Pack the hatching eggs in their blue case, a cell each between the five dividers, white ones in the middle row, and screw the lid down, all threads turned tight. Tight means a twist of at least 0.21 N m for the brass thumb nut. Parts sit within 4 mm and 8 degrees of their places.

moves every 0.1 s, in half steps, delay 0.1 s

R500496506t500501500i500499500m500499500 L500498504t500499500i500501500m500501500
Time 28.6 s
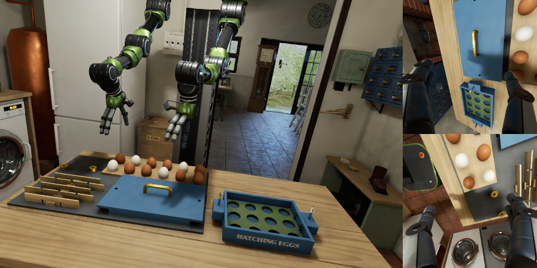C519 R418578478500600500470500405126t500425646i512574647m488574647e422492542 L488569430486588454526548584126t500575645i512426647m488426647e517506524

R500496498494494498500t500509500i500491500m500491500 L490494504498508500500t500491500i500509500m500509500
R498494490486482496500t500512500i500488500m500488500 L474488506496522502500t500488500i500512500m500512500
R494492478474466492500t500511500i500489500m500489500 L450478506492542502500t500489500i500511500m500511500
R490484472464450488500t500510499i500490499m500490499 L426468509488560504500t500489500i500511500m500511500
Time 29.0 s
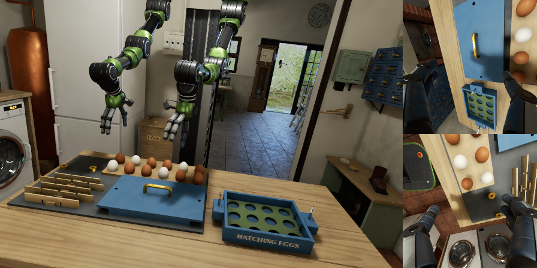C519 R418577475502600494478495403108t500436646i512562647m488562647e422495545 L485567431480587455534549580109t500564646i512438647m488438647e517506525

R486478468456436484500t500511500i500489500m500489500 L408460513484576506500t500489500i500511500m500511500
R484472468452428482500t500511500i500489500m500489500 L398456519484584506500t500489500i500511500m500511500
R480466476452422484500t500512500i500488500m500488500 L398456523484590506500t500489500i500511500m500511500
R480460486452418488500t500511500i500489500m500489500 L400456527484592504500t500489500i500511500m500511500
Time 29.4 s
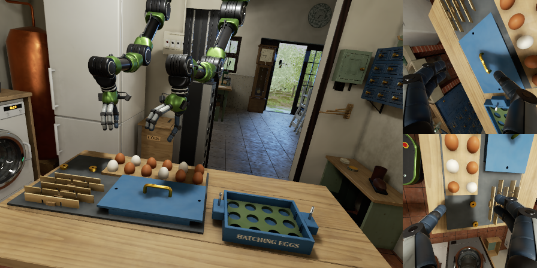C519 R415573469519594472514470406082t500450646i512549647m488549647e421504553 L468561433458582462563557552083t500551646i512450647m488450647e513506526

R478454502456414494500t500511500i500489500m500489500 L408456533484594502500t500489500i500511500m500511500
R476448518460412500500t500511500i500488500m500488500 L414456539484594500500t500489500i500511500m500511500
R474444536464410506500t500512500i500488500m500488500 L422458545484594498500t500489500i500512500m500512500
R470442552468410512500t500512500i500488500m500488500 L428462547484592496500t500488500i500512500m500512500
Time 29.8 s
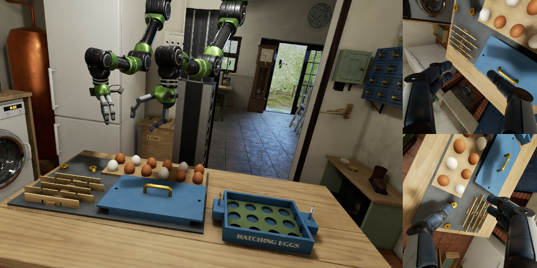C519 R412565470537586465555449433055t500463646i512535647m488535647e419512563 L453554439442579482580560507057t500537646i512464647m488464647e508505526

R467442568470410520500t500512500i500488500m500488500 L436464549482592492500t500488500i500512500m500512500
R463440582474410526500t500502499i500498499m500498499 L444464550482592490500t500487500i500513500m500513500
R457438596480412532500t500510497i500492498m500492498 L452466548480592488500t500487500i500513500m500513500
R453434608484414538500t500505500i500495500m500495500 L458468548482592486500t500495499i500503499m500503499
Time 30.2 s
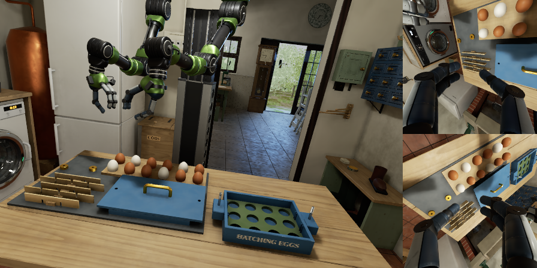C519 R406555483542586472585452478036t500473645i512526646m488526646e420520576 L443548447443582505574554460027t500522646i512478647m488478647e504503527

R447432618488416544500t500504501i500496501m500496501 L466470544480590484500t500486495i500511497m500511497
R443428626494420550500t500501500i500499500m500499500 L470470540480590480500t500496499i500503499m500503499
R439426631498426554500t500513496i500490497m500490497 L478470536478590478500t500488496i500511497m500511497
R439422633502432556500t500501500i500499500m500499500 L482468530476588476500t500502502i500501501m500501501
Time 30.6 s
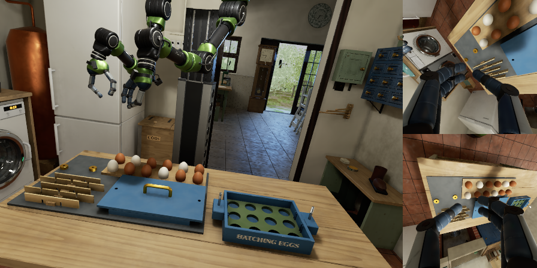C519 R396544503528595484594476523023t500480644i512520646m488520646e422526589 L438544454459589522547541422010t500513643i512486645m488486645e499501528

R441422631504440556500t500506499i500495499m500495499 L486468526476588476500t500496499i500504499m500504499
R443424628506446556500t500494502i500503501m500503501 L488466520474586474500t500489495i500509497m500509497
R453434612506454552500 L492466514474584472500t500504501i500498501m500498501
R461446592504462542500i500503501m500503501 L494468508472580472500t500508503
